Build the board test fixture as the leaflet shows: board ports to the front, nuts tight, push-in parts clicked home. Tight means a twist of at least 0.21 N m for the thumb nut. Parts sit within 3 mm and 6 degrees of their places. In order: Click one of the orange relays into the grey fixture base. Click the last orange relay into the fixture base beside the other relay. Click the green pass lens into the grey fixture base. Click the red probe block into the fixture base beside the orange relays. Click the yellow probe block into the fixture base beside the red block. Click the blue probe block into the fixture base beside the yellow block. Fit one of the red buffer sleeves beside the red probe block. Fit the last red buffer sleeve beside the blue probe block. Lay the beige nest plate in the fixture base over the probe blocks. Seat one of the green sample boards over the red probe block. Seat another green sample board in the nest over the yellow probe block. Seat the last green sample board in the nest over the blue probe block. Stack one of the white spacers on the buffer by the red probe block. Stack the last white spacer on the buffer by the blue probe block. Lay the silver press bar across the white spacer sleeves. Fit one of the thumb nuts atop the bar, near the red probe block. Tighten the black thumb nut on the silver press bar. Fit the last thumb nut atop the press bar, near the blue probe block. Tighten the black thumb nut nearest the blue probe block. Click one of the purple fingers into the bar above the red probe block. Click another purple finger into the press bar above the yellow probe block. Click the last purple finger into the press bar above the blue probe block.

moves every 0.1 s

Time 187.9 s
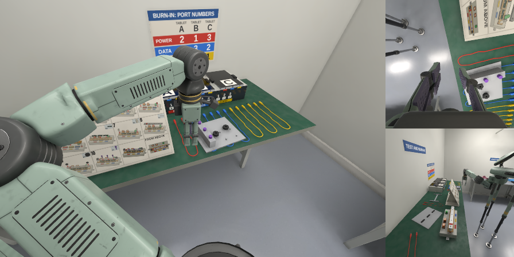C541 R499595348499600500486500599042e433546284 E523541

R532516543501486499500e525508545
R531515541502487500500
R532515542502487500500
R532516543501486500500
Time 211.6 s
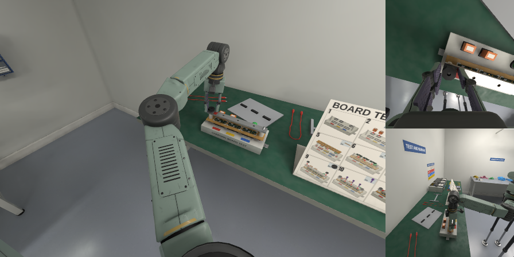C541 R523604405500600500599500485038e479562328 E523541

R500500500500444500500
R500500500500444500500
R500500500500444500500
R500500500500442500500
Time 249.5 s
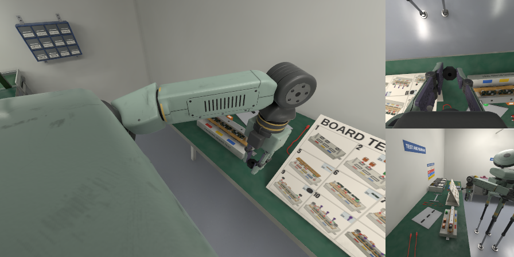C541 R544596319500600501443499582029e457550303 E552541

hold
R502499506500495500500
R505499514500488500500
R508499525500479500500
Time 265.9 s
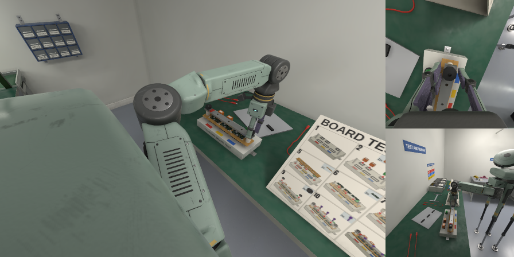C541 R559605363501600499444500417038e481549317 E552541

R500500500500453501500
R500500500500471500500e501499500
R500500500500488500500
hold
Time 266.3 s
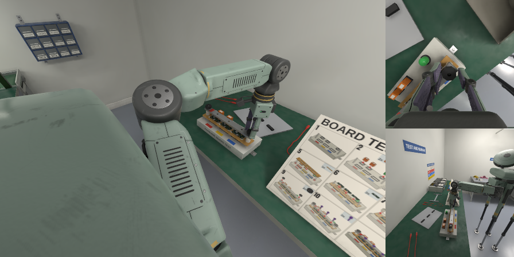C541 R559604364500600500488500401038e481547316 E552541

hold
hold
R500500500500500500462
hold
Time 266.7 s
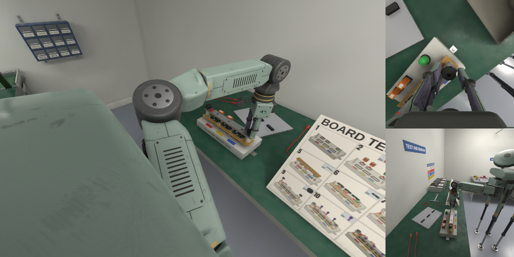C541 R559604363500600500489500401034e481547317 E552541

hold
hold
hold
hold
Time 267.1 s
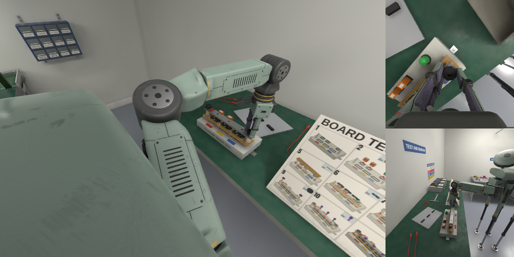C541 R559604364500600500489500401029e481547316 E552541

hold
hold
R500500499499513500500
R500500499500535500500
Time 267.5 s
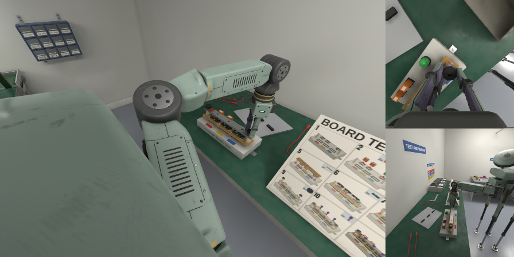C541 R559604364500600500475500403029e481548317 E552541

R500500499500551500500e497516505
R500500500500556500500
R500500500500558499500
R500500500500557499500
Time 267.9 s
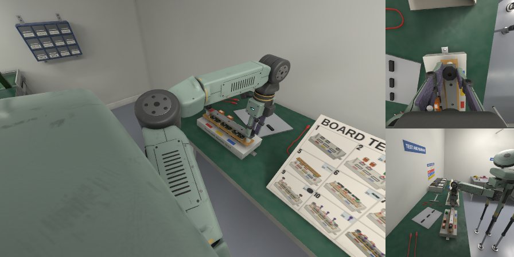C541 R559604364500600500412500452029e481554319 E552541

R501500500500556500500
R501500500500557499500
R501500500500557499500
R501500500500557499500
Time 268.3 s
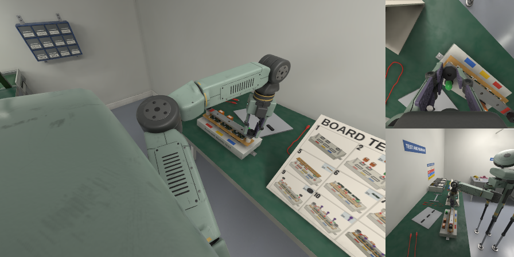C541 R558604364500600500406500533029e481558320 E552541

R502500500500558499500
R502500500500557499500e499502500
R502500500500557499500e499498499
R502500500500556499500
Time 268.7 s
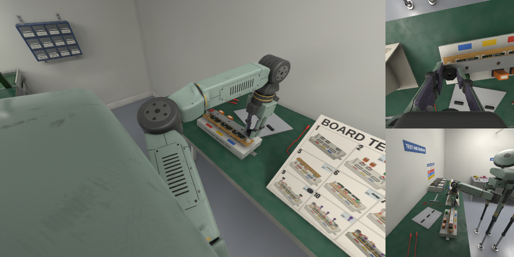C541 R558605364500600500461500592029e481560321 E552541

R502500499500557499500
R503500499499557499500e501499500
R503500499499558499500e499495498
R502500498499557499500
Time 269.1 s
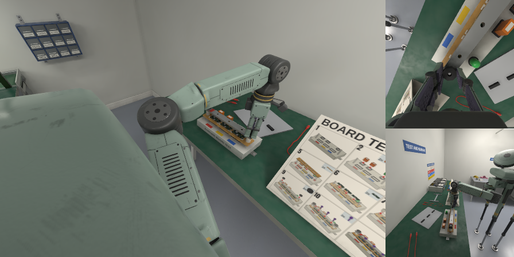C541 R558605364500600500541500591029e481560321 E552541

R502500498499558499500
R502500498499559499500e500500500
R502500498499557499500e501494499
R502500497499558499500
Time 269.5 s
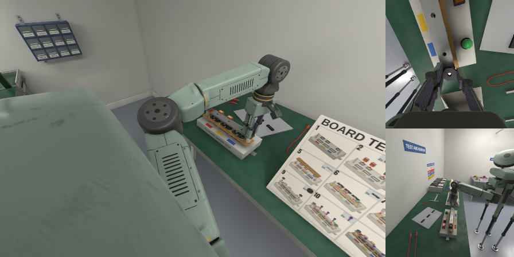C541 R558605364500600500595500531029e481560321 E552541

R502500497499558499500
R501500497499558499500e500500500
R501500497499557499500e499494498
R501500497499557499500
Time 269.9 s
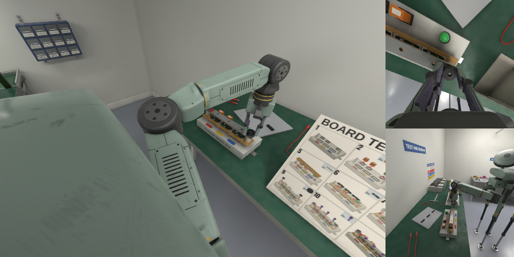C541 R559605364500600500586500449029e481560320 E552541

R500500498499546500500
R500500498499528500500
R500500498499512500510
R500500498499504500509
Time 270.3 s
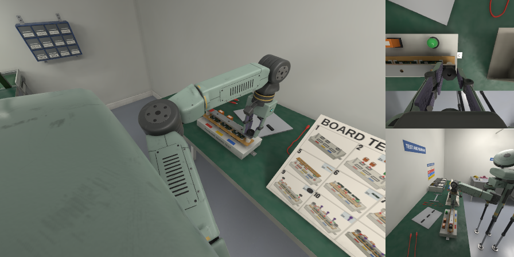C541 R559605364500600500562500422033e481561321 E552541

hold
hold
R500500500500487500500
R500500500500465500500
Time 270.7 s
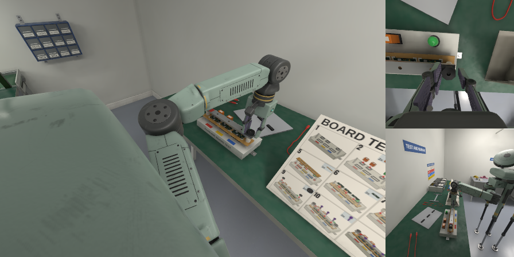C541 R559605363500600499572499430038e481561321 E552541

R500500500500449500500
R500500500500444500500
R500500500500443500500
R500500500500443500500
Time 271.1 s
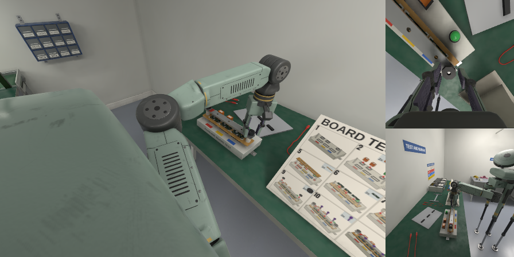C541 R559605364500600500600500505038e481557320 E552541

R500500500499443500500
R500500500499444500500
R500500500500444500500
R499500500500443500500
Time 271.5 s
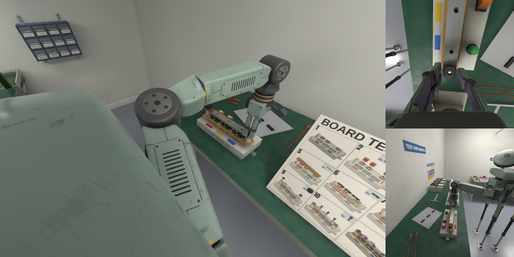C541 R559605364500600500564500577038e481553318 E552541

R500499500500442500500
R500500500499443500500e501494498
R500500500500444500500e501498500
R500500500500443500500
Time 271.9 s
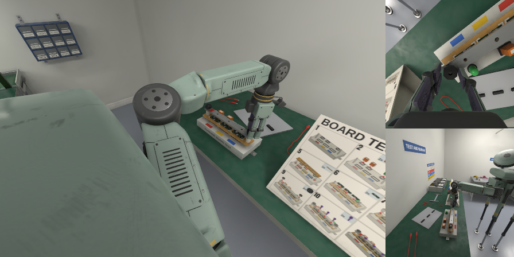C541 R559605364501600500485500599038e481550317 E552541

R500500500500443500500e500502501
R500500500499444500500
R500500500499444500500e501501501
R500499500500444501500e500502501
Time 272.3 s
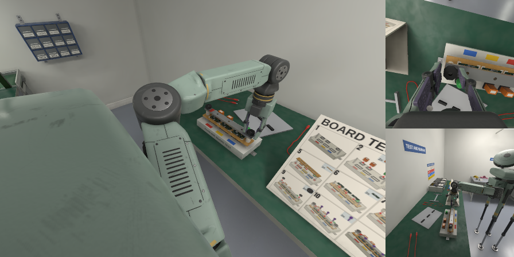C541 R559605364501600499417501555038e481549317 E552541

R500500500500443501500
R500501500499443500500e500501500
R500500500500443500500e499502500
R500500500500443500500
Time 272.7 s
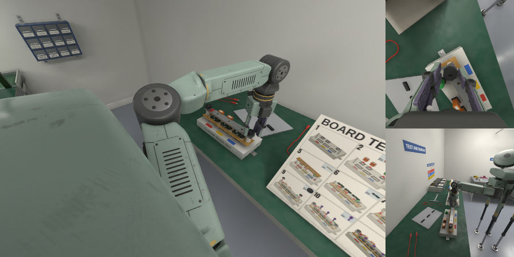C541 R559605364501600500403501475038e481550317 E552541

R500500500500443500500e500501501
R500500500499444501500
R500500500499443500500e501501501
R500500500500443500500e500503501
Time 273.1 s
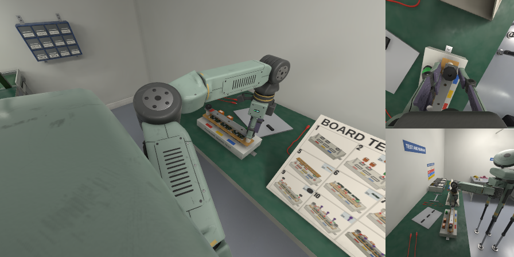C541 R559605364501600500454500411038e481549317 E552541

R500500500500453500500
R500500500500473500500
R500500500500488500500
hold
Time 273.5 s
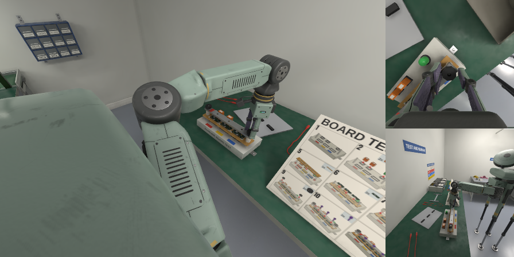C541 R559605364501600500488500401038e481549317 E552541

R500500500
hold
hold
R500500500500500500462
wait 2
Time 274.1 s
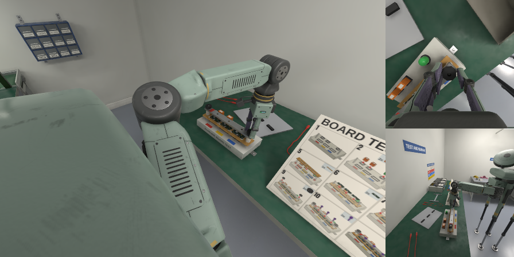C541 R559605364501600500488500401030e481549317 E552541

hold
hold
hold
hold
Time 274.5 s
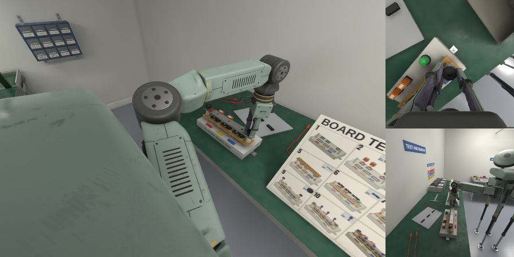C541 R559605364501600500488500401029e481548317 E552541

hold
R500500499500512500500
R500500499500534500500
R500500499500551500500
